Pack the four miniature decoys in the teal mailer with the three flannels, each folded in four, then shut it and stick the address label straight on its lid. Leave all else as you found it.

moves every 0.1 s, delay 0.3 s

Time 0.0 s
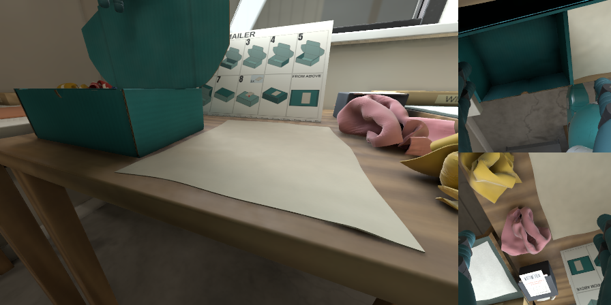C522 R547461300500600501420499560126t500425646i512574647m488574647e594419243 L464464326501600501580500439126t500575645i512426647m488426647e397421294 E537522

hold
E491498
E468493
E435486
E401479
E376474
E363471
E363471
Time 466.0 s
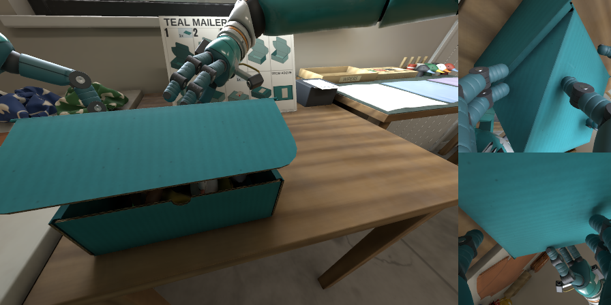C538 R482528312451557434514430430113t500435647i512565647m488564647e568485306 L452527292551585513549459577056t500537645i512465646m488464646e368462236 E488538

L498497502499499500500t500503500i500496500m500496500
R500500500 L497494500499497500500t500514500i500487500m500487500
L496490497498495500500t500522499i500479500m500479500
L495486493497493501500t500520499i500481500m500481500
L495484492495491501500
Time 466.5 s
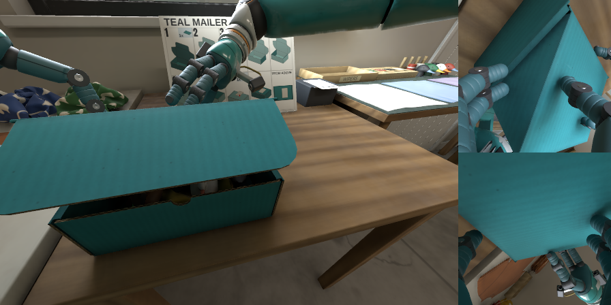C538 R482529312451557434514430430116t500433646i512566646m488566647e569486305 L452525293551585512548460578057t500537646i512463646m488463646e368461236 E488538

L496486492495490501500t500505500
L497488493495489501500i500498500
Ri500499501 L499489494495489501500
R500500500501500500500 L500490494495490500500
L500491494495490500500
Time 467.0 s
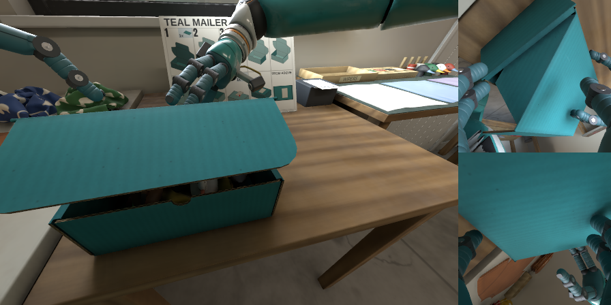C538 R482529312451557434514430430116t500433646i512566646m488566647e569486305 L449518289547587514536466587099t500559645i512443646m488442647e367456232 E488538

L500491495495490501500
L501491495495490501500
L501491495495490501500
Ri500499500 L501492495495490501500
L503493495495490501500
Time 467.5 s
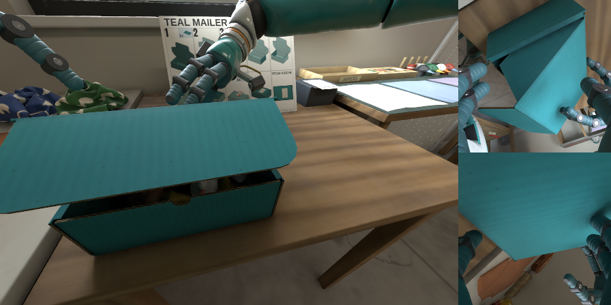C538 R482529312451557434514431429116t500433645i512566647m488566647e569485305 L449513286543589515519475595100t500559646i512442646m488442647e366452230 E488538

L505494495496490501500e502494504
L507495496495490501500e503493507
L509497496495489501500
L511497496495489500500
Ri500499500 L512500496495490500500
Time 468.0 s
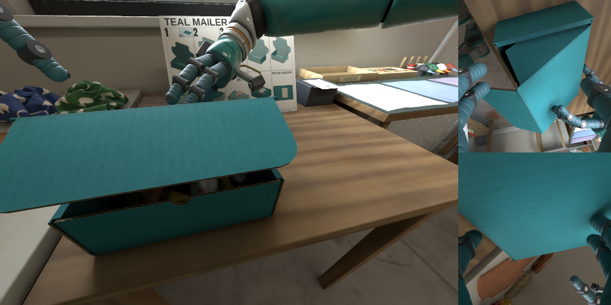C538 R482529312451557434514430430116t500433645i512566647m488566647e569485305 L450509283539591515500484599100t500559646i512442646m488442647e367449231 E488538

L513500497495490501500
L515500497495490501500
L515500497496490501500
L517501497496490501500
Ri500498501 L520502499496491501500
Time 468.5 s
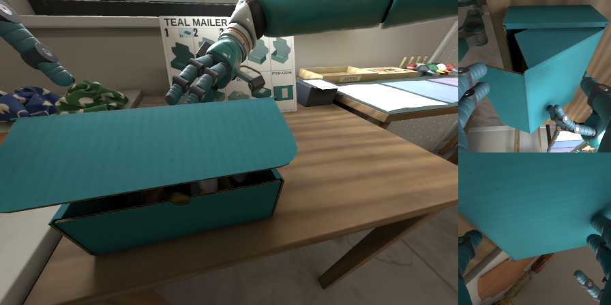C538 R482529312451557434514430430116t500433645i512566646m488566647e569485305 L457508281535593513481493598100t500559646i512442646m488442647e370449237 E488538

L522503501497494500500
L524505503498496500500
L522506504
L519506504
L514504503
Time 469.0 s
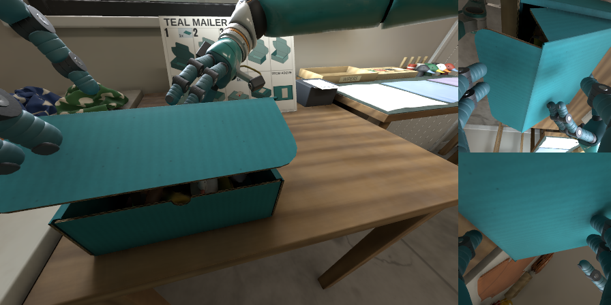C538 R482529312451557434514430430116t500433645i512566647m488566647e569485305 L467510281533594512467500594100t500559646i512442646m488442647e376450249 E488538

Ri500497500 L510503502
L504503502
L501504502
L499506502
L499508503
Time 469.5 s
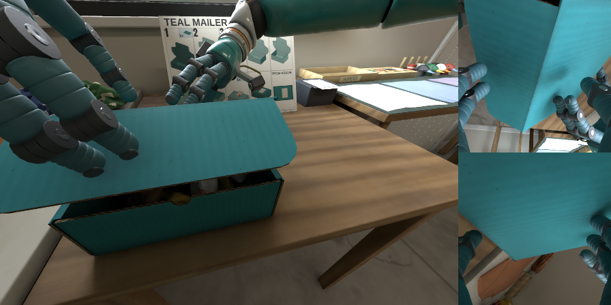C538 R482529312451557434514430430116t500433645i512566646m488566647e569485305 L475512282532594512466500594100t500559646i512442646m488442647e383453259 E488538

Ri500497501 L499508504501500500500e501501501
L499508504502500501500
L499508505
L499508505
Ri500498501 L499508506501500500500i500502501
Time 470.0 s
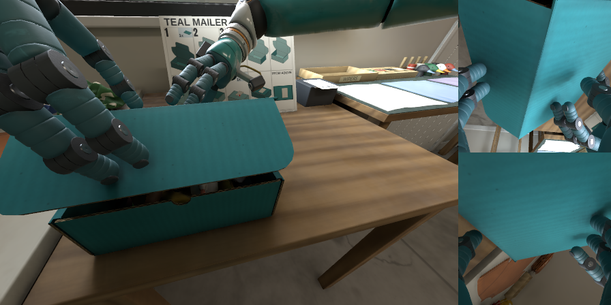C538 R482529312451557434514430430116t500433645i512566646m488566647e569485305 L475515284532594512466499594101t500559646i512441646m488442647e383455260 E488538

L499507506502500501500
L499506506502500501500i500503501
L498506507502500500500
L498506508502500500500i500504501
Ri500500501 L498505508502500501500i500505501
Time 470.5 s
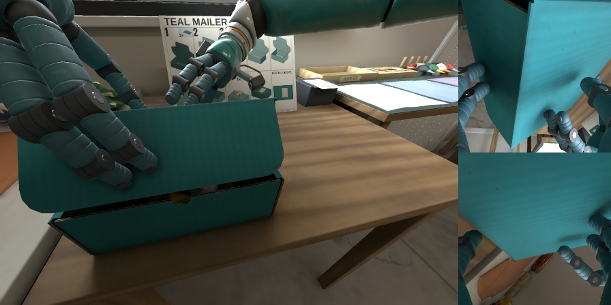C538 R482529312451557434514431429115t500433645i512565647m488566647e569485306 L474519287531594514466497594101t500559646i512440646m488442647e384457260 E488538

L498504508502500501500m500501500
Ri500501500 L498503507
L499502506i500506501
L499502505501500501500
Ri500500499 Lm500503501
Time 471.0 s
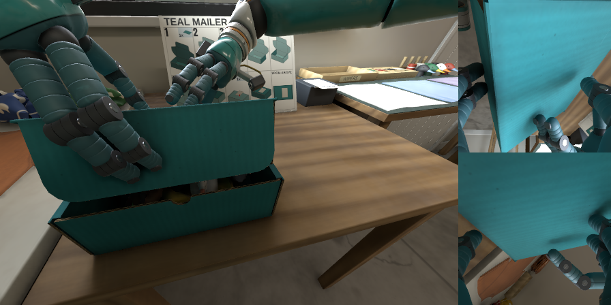C538 R482529312451557434514431429115t500433645i512565648m488566647e569485306 L473521291530594517466494594102t500559646i512440646m488441646e384458261 E488538

Ri500500499 Li500506501
L500500501m500503501
hold
Li500506500m500503500
R500501499501500500500 L500502501502500500500
R500502499502500501500 L500503501
R500502498504500501500i500501500 L500505500503499501500m500503501
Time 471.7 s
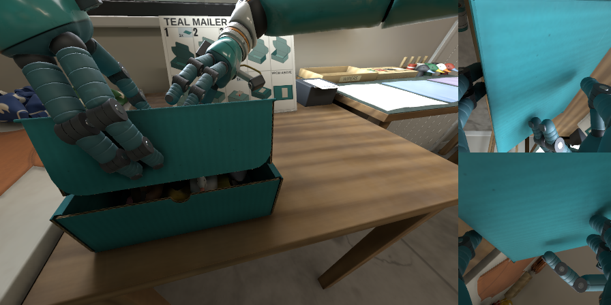C538 R482529312451557434514431429116t500433645i512565646m488566647e569485306 L473522292530594517466494594101t500559646i512442647m488441647e384459261 E488538

R501502497505500501500 L500506500504499501500
R501503497506500501500e508495499 L500507499504500501500i500504501
R501503497506500501500 L501507499504500502500
R500502498506499502500i500499501 L501506499504500502500
R500504498505500502500 L501507498504500501500
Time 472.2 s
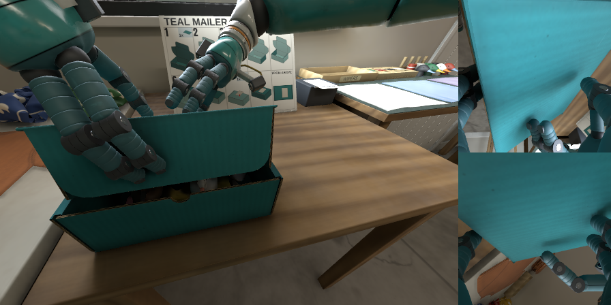C538 R482529311451560437515435426116t500433645i512566646m488566647e572485305 L473524292529593521466490593100t500559646i512443646m488442647e384460261 E488538

R501502498505500501500 L501506499504500501500i500503501
R501502498505500501500i500498501 L501505499503499501500
R500502499504500501500 L500504499503499501500
R500502499503500501500 L500503499502500501500
Ri500498500
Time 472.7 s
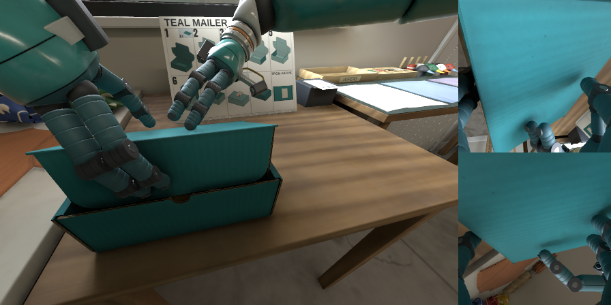C538 R482531310449565443516443420117t500433645i512567647m488566647e575484305 L474528291527593527467483593100t500559646i512443647m488442647e385463261 E488538

Li500502500
Lm500502500
Ri500497501 Li500501500
Ri500497501
R500501500501500500500 L500501500
L500500498i500501500
R500502499502500500500i500496501 L501500497i500500501
R500502499503500500500 L501500496i500500501m500502500
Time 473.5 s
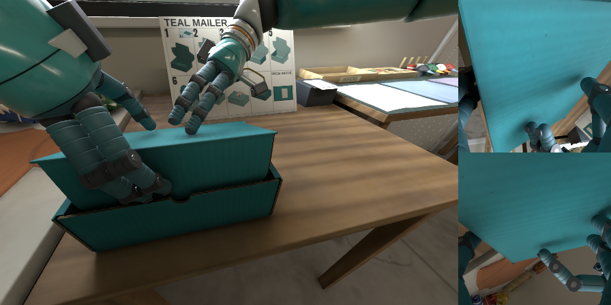C538 R482531310449566446517446418117t500433645i512567646m488566647e576484304 L474529290526592529467481592100t500559646i512443647m488442647e385464262 E488538

R500502499504500501500 L501498496i500501500
R500503498504500501500i500496501 L500496495
R500503498505500501500 L499493496i500499499m500499500
R500503498506500501500i500496501 L497490497
R500504498507500502500 L495486498e496485496
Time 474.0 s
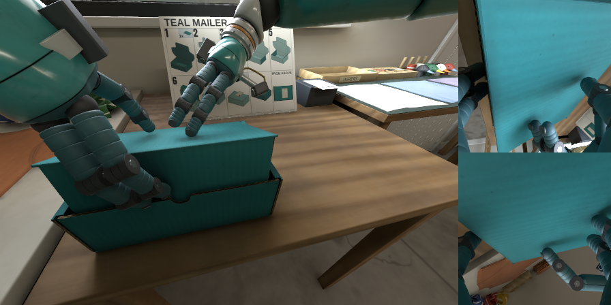C538 R482532310448568448517448416117t500433645i512567646m488566647e577484304 L474529289526592529466480592099t500559646i512443647m488443647e385464262 E488538

R501505498508500502500i500496501 L493483498
R501505498509500502500 L489483499498501499500
R500504498509500502500i500496501 L486485501497502497500
R500504499508500501500i500496501 L483487503497503497500
R500504499508500501500e507495499 L483488504497503497500
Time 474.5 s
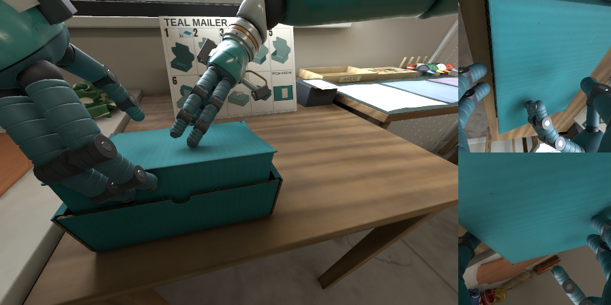C538 R483533309447572455518458411116t500433645i512566646m488566647e581483304 L472522287526592529467480592100t500559646i512442646m488443647e383459260 E488538

R500504499508500502500e507495499 L482489504496503497500
R500504499507500502500 L482490504496503497500
R500504499506500502500 L482490504496503497500
R500503499505500501500 L482490504496504497500
R500502500504501501500 L482490504496504496500
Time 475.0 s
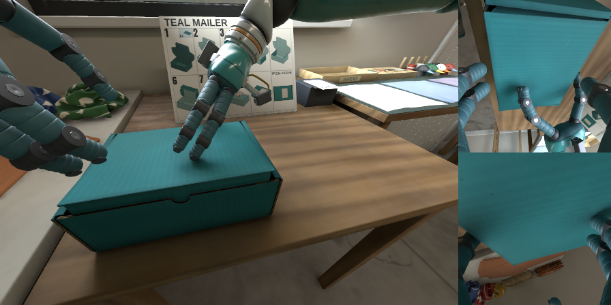C538 R483535308445576466519472406116t500433645i512566646m488566647e584482303 L463515288532592522470487595100t500559646i512442646m488443647e375452249 E488538

R500502500504500501500 L482490504496503496500
R500503500503500501500 L483491503496503497500
R500502500502500500500 L486492503497503498500
L489494503498502499500
R500501500501500500500i500496502 L493496502498501499500
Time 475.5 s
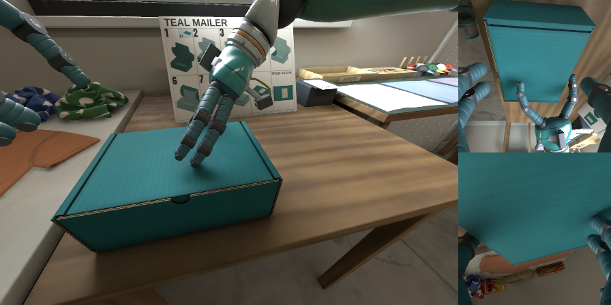C538 R483536308443577472520480404116t500433645i512566646m488566647e587481302 L454510290539591514476496597100t500559646i512442646m488443647e370449239 E488538

L496498501
R500501500
Ri500496501
hold
R500500500
